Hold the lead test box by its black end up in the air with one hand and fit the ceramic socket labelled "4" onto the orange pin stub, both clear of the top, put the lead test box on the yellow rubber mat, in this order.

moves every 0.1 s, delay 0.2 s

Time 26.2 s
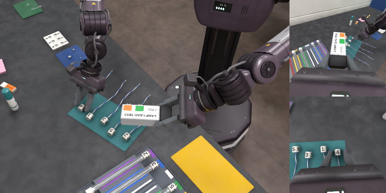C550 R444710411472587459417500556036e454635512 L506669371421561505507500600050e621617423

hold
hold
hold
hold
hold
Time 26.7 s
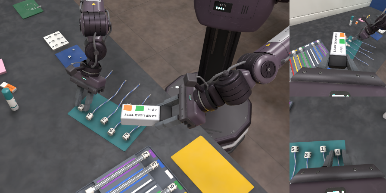C550 R444710411472587459417500556018e454635512 L506669371421561505507500600050e621617423

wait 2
R502492502 L503499501500499500500
R503484504 L504499501500498500500
R505470506 L507498501500496501500
R506458507 L509498500500494501500
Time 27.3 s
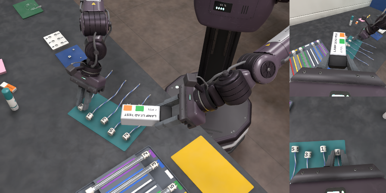C550 R444708411472587459417500556018e454634513 L507669371421562504506500600050e621617423

R509454506500499500500 L511498499500494501500
R513457503500496500500 L511499500500494500500
R523465494500491500500 L510499500500493500500
R533474484500486500500 L510499500500493501500
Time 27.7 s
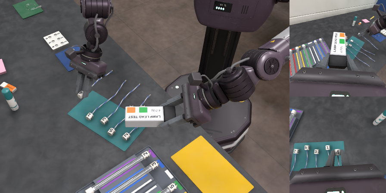C550 R447691414473586458416500555018e454632516 L510669370421561498497500600050e626614424

R540480478500482500500e506482482 L511499499500494501500
R543482476500480500500 L510499499500494500500
R544482477500479500500 L507499500500495500500
R543483477500479500500 L504498501
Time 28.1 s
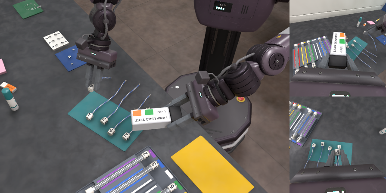C550 R461680406483587453406500534018e456625509 L514669370421561490487500599050e631611424

R543483477500480500500 L503498501500499501500
R543483477500480500500
R540484477499482500500
R534486477499485499500e515487476
